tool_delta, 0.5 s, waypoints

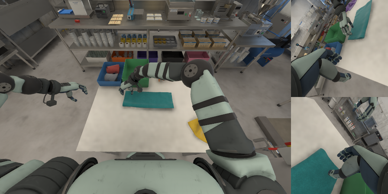R -124 538 390, 0 100 -1, -100 0 -1, 48, tips 12 9 105, 17 70 105, 3 70 105, -11 70 102. L -362 449 306, 0 100 0, -59 0 -81, 50, tips 13 -8 104, 18 -71 106, 4 -71 105, -10 -71 102. Base. Head 0 56. Camera 1411, 0 83 56, 100 0 0

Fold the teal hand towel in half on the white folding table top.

R502492553500499500499t500501500i500500500m500500500r500500500 L500500500500500500499t500500500i500500500m500500500r500500500
